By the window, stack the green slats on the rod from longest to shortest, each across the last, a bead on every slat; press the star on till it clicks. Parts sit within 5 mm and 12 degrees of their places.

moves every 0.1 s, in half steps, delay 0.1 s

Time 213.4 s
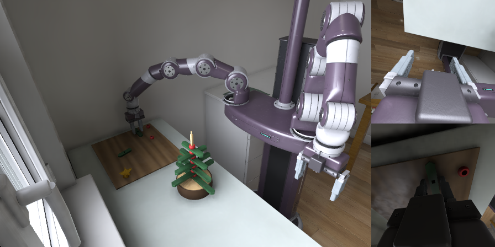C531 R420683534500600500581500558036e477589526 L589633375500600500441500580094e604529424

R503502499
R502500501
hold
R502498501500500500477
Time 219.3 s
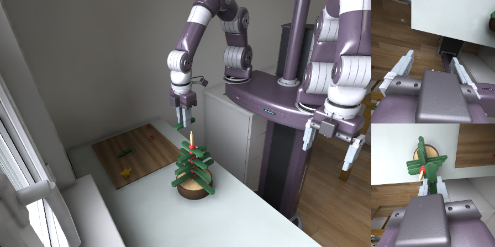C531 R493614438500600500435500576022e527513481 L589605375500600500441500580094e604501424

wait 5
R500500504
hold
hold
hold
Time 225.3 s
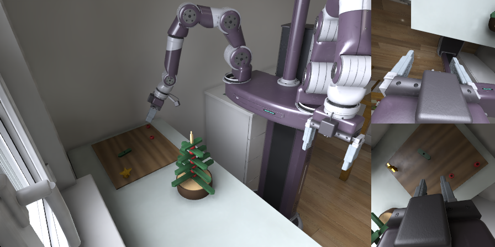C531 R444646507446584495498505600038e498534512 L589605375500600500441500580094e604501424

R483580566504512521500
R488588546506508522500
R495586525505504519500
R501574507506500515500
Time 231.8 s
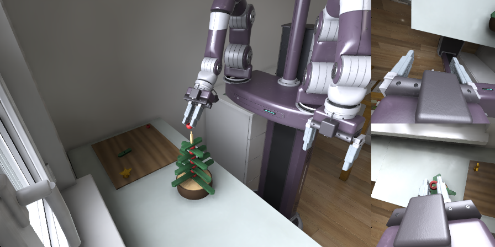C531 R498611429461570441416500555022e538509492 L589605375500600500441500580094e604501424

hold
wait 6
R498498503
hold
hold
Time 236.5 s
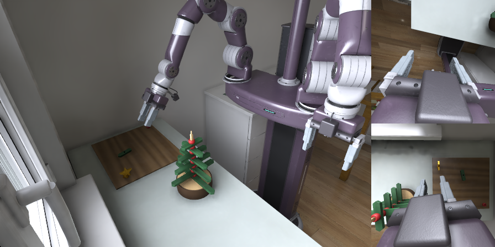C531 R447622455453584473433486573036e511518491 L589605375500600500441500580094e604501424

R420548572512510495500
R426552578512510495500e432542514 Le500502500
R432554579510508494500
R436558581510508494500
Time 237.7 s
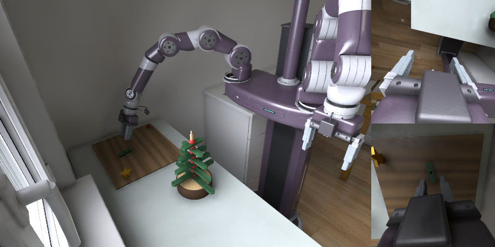C531 R414667492471593479431494572036e478562508 L589605375500600500441500580094e604501424

R504554498489488496500e480554514 Le498502499
R503532499494494499500
R504516500497498501500
hold
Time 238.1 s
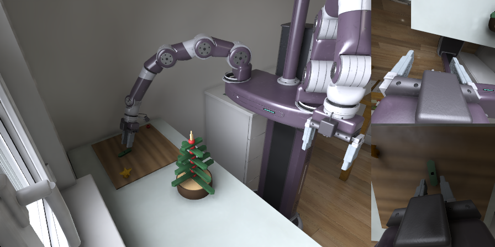C531 R415675492475593473427500568036e476570510 L589605375500600500441500580094e604501424

hold
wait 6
R503498499
hold
hold
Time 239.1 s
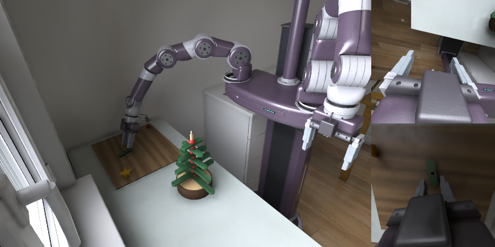C531 R415676491474593473427500568036e476570510 L589605375500600500441500580094e604501424

hold
R503506499
R503516499
R502524501
R502526501
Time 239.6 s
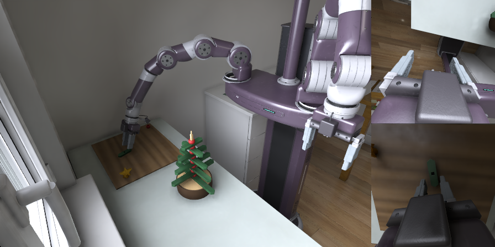C531 R415678491474593473427500568036e476573510 L589605375500600500441500580094e604501424

R502522501
R502512501
R503506502
hold
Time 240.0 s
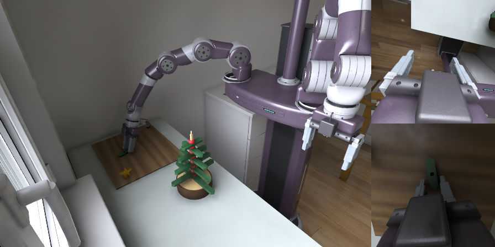C531 R415683492474593473427500568036e476577510 L589605375500600500441500580094e604501424

hold
R501496498500500500477
hold
R503498499
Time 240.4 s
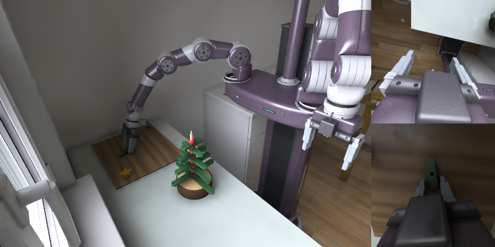C531 R415683491474593473427500568022e476577510 L589605375500600500441500580094e604501424

hold
hold
hold
R504484500
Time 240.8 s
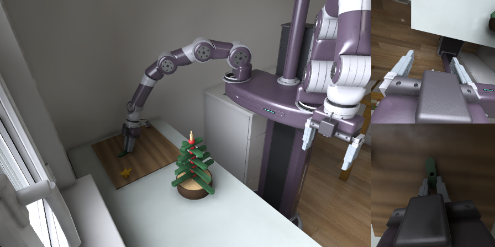C531 R415683491474593473427500568021e476577510 L589605375500600500441500580094e604501424

R507466499500498500500
R525450493500492500500
R545442486501486498500
R563432478501480498500
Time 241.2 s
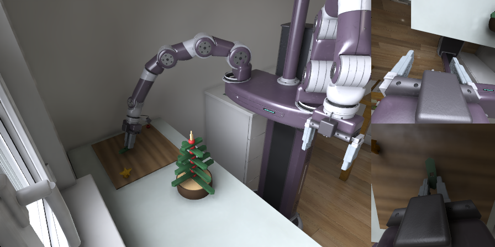C531 R420673490475593472423499564021e477565510 L589605375500600500441500580094e604501424

R578428473502476497500
R587426471502474497500
R589428472501472498500
R587426471501470498500
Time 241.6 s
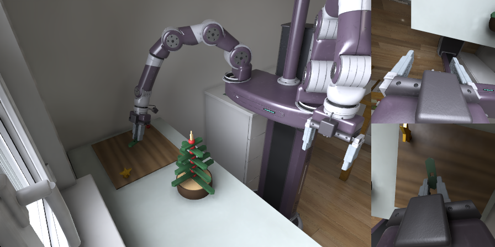C531 R436658484481593469413499549021e486546507 L589605375500600500441500580094e604501424

R587426471502470497500
R588428470500468496500
R588428470499468497500
R587428471499466497500
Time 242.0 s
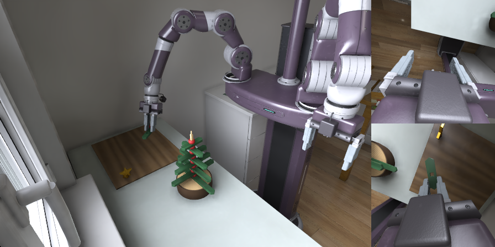C531 R455642478488593466404499529021e498530505 L589605375501600500441500580094e604501424

R589428472499466497500
R589428472501464498500
R587430471499462497500
R583436467499462497500
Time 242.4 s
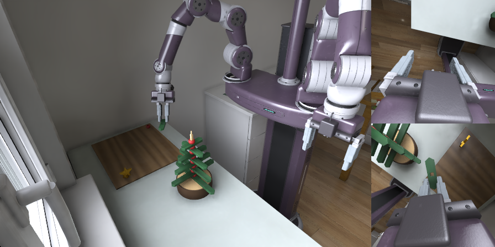C531 R473627471498593464400499503021e513516503 L589605375500600500441500580094e604501424

R578442464499460497500
R574452462499460497500
R569458459499460497500
R566466457499460497500
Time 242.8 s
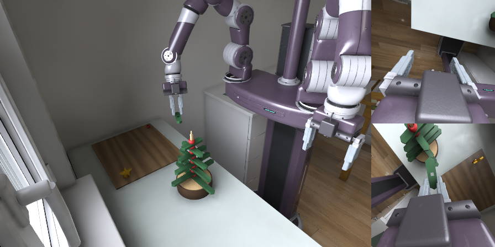C531 R489616463508593465403499475021e524509502 L589605375500600500441500580094e604501424

R561472454499460497500
R558480450499460497500
R553486447497462498500
R545492449497466498500
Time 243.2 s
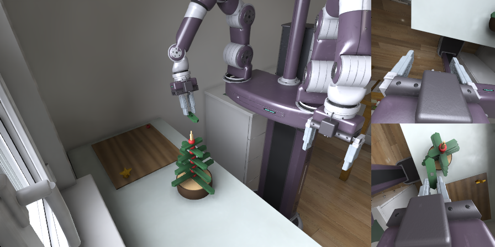C531 R501612452519593469415500448021e529508498 L589605375500600500441500580094e604501424

R536498456497472498500
R526500466498480499500
R516500479498488499500
R508498491498494499500
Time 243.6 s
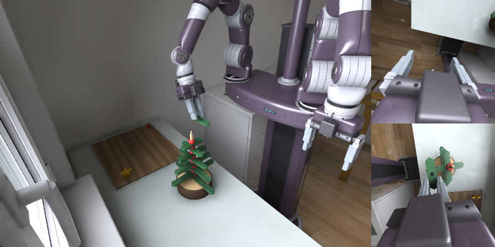C531 R507612444524593472424500435021e529509493 L589605375500600500441500580094e604501424

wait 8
R501500503
hold
hold
hold
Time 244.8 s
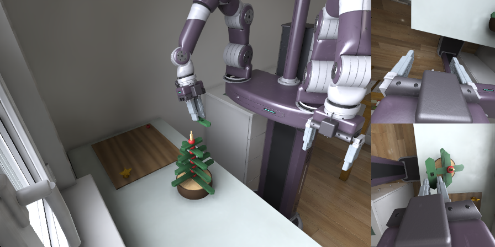C531 R507612444524593471424500435021e528509493 L589605375500600500441500580094e604501424

R490498494
R478498483
R467500472
R461502467
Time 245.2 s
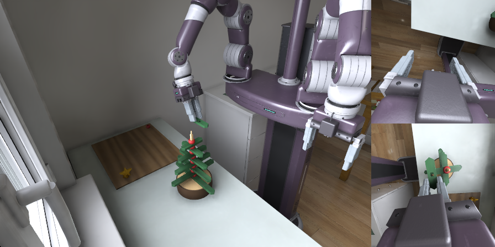C531 R502612440525593472424500434021e525511490 L589605375500600500441500580094e604501424

R465502469
R474504476
R485506487
R493508496
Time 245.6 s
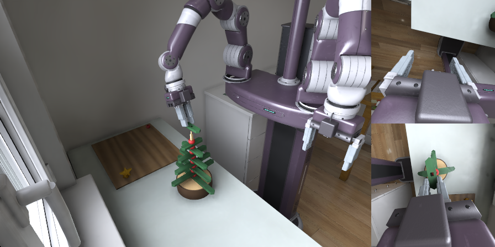C531 R496614435525593472424500435021e521514486 L589605375500600500441500580094e604501424

R497512501
R501514503
R502508501
R502502501
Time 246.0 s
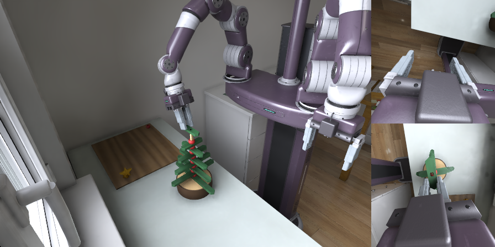C531 R496616435525593472424500435021e520515485 L589605375500600500441500580094e604501424

hold
hold
R501502503
R501510503
R501518503
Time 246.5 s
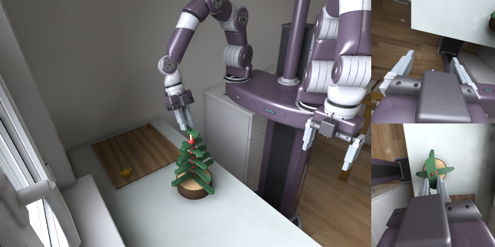C531 R496618435525593472424500435021e519516485 L589605375500600500441500580094e604501424

R502524501
R501528503
R501524503
R501514503
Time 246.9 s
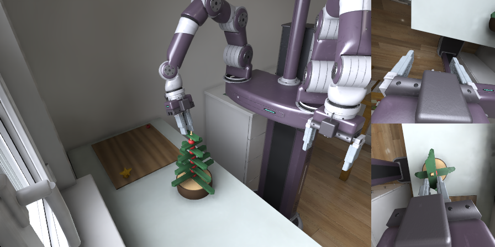C531 R496623435525593471424500435021e517519483 L589605375500600500441500580094e604501424

R501508503502500501512
hold
hold
hold
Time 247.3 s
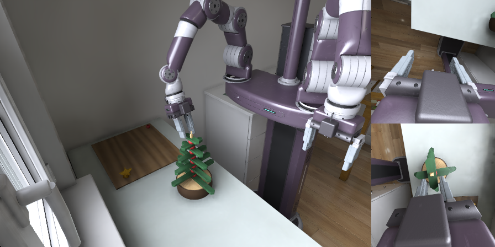C531 R496624435524593472424500435033e517520483 L589605375500600500441500580094e604501424

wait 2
R497488510
R490478517499504502500
R483484525502512505500
R479498534507518511504
